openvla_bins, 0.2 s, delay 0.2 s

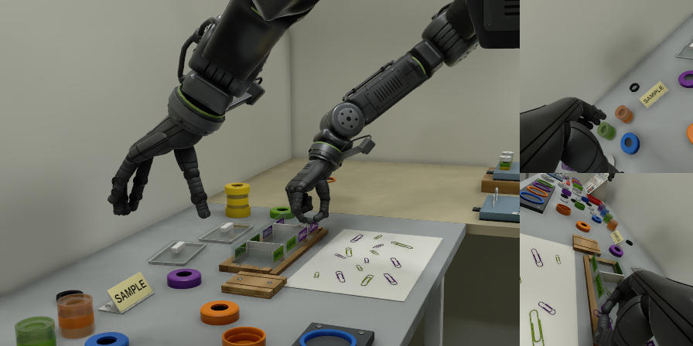R 93 92 1261, 10 99 2, -86 10 -50, 0, tips 15 30 91, 16 46 93, 6 38 55, -9 36 49, -18 35 44. L -111 40 838, 3 98 20, 92 5 -39, 81, tips 13 10 103, 18 -89 104, 3 -90 105, -11 -90 102, -24 -88 86. Camera 385, -3 -98 -20

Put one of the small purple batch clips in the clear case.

120 131 131 129 137 132 0 128 128 128 128 128 128 128 128 128 128 128 128 128 128 128 128 128 128 128 128 128 255 128 128 128 128 128 128 128 128 128 128 128 128 128 128 128
